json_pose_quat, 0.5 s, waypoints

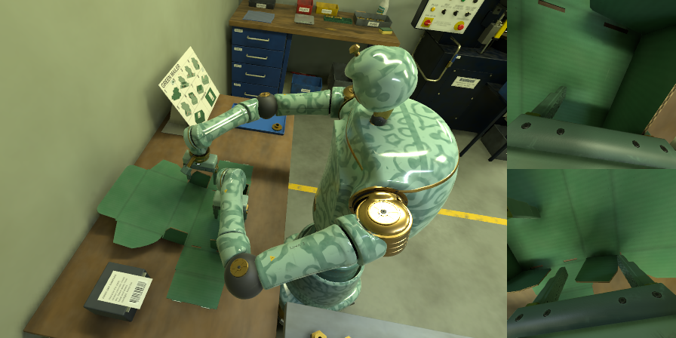R 585 -21 869, 2 0 -100, 100 0 2, 91. L 452 89 814, 2 -1 -100, -100 -3 -2, 89. Base. Camera 345 559 1609, 6 -67 -74, -98 -16 7
{"right": {"position": [0.585, -0.021, 0.869], "rotation": [0.010, 0.708, 0.706, 0.006], "gripper": 0.091}, "left": {"position": [0.452, 0.089, 0.814], "rotation": [0.005, -0.717, 0.697, -0.009], "gripper": 0.089}, "base": [0.000, 0.000, 0.000]}

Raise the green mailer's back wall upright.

{"right": {"position": [0.531, -0.019, 0.894], "rotation": [0.002, 0.708, 0.706, -0.003], "gripper": 0.080}, "left": {"position": [0.453, 0.090, 0.806], "rotation": [-0.004, -0.718, 0.696, 0.001], "gripper": 0.090}}
